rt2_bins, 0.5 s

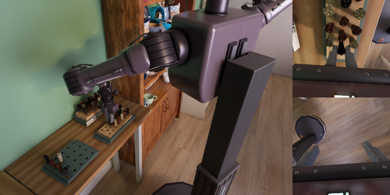R 192 -590 490, 0 0 -100, 0 -100 0, 110. L 461 231 90, 0 0 -100, -92 -39 0, 18. Base. Camera -357 597 839, 65 -51 -56, -61 -79 1

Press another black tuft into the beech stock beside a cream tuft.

0 127 128 128 128 128 128 0 127 127 116 128 128 128 255 128 128 128
